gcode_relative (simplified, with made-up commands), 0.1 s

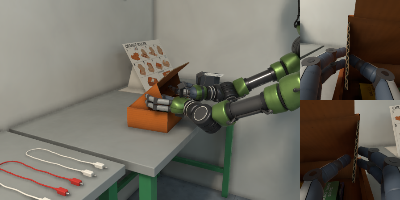R 523 -99 115, 99 0 10, 0 -100 0, 9, tips 0 -6 143, 12 21 148, -12 18 146. L 534 103 117, 99 0 11, 0 -100 1, 0, tips 0 3 142, 12 -13 146, -12 -12 145. Base. Camera 153 983 387, 38 -88 -28, -92 -40 -1

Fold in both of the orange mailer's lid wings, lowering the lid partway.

T1 G91 G1 X-24.1 Y2.5 Z8.0 A-2.1 B1.9 C0.4 S46.6
T1 M100 (thumb) 0.0 -10.2 1.2
T1 M100 (index) 0.0 11.0 -0.6
T1 M100 (middle) 0.0 12.3 0.4
T2 M100 (index) 0.0 -0.8 0.9
